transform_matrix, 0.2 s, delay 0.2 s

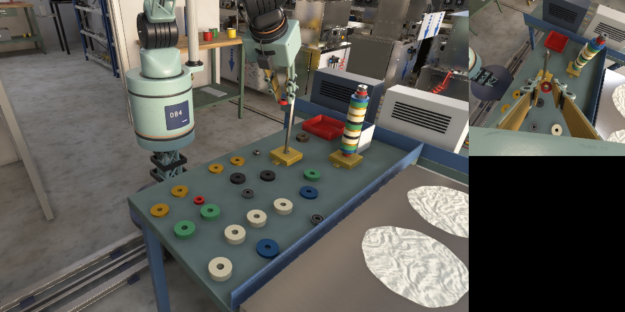R 697 34 294, -16 54 -83, 95 30 1, 30. Camera 1252 -669 609, -63 58 -52, 67 75 2
matrix: -0.255 0.953 -0.164 0.697 0.788 0.303 0.536 0.034 0.560 0.008 -0.828 0.294; gripper: 0.030

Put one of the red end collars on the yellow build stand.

matrix: -0.218 0.964 -0.150 0.671 0.789 0.265 0.554 0.090 0.574 0.002 -0.819 0.329; gripper: 0.022
